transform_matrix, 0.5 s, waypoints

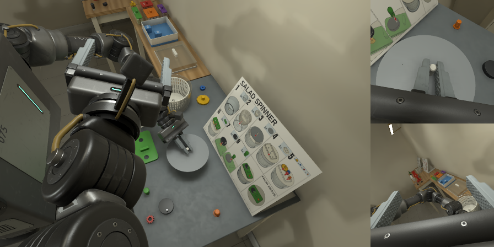R 387 -53 603, 27 96 -7, 91 -28 -31, 110. L 506 24 96, 38 -71 -59, -88 -48 0, 11. Camera 395 -358 818, 16 56 -81, 96 -29 -2
right matrix: 0.317 0.909 0.271 0.387 -0.021 -0.279 0.960 -0.053 0.948 -0.310 -0.070 0.603; gripper: 0.110
left matrix: 0.280 -0.880 0.384 0.506 -0.520 -0.475 -0.709 0.024 0.807 -0.001 -0.591 0.096; gripper: 0.011

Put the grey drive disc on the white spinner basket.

left matrix: 0.468 -0.614 0.636 0.502 -0.362 -0.789 -0.496 0.219 0.806 0.002 -0.591 0.159; gripper: 0.000
